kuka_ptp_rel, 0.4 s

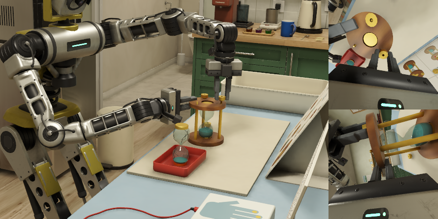R joints 34 8 -41 88 -91 34 35, 502 130 939, 31 95 0, 0 0 -100, 12. L joints 106 12 -114 43 -65 89 159, 600 152 972, 0 0 -100, 74 67 0, 24. Torso joints 349. Base. Camera 1401 -1405 1451, -53 80 -29, 83 56 3

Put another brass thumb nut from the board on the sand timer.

R: PTP_REL {A1 0.01, A2 -0.03, A3 0.01, A4 -0.08, A5 0.06, A6 0.02, A7 -0.07}
R: GRIP(0.1)
L: PTP_REL {A1 -0.77, A2 0.25, A3 -0.19, A4 0.63, A5 -0.28, A6 -1.02, A7 0.29}
L: GRIP(0.4)
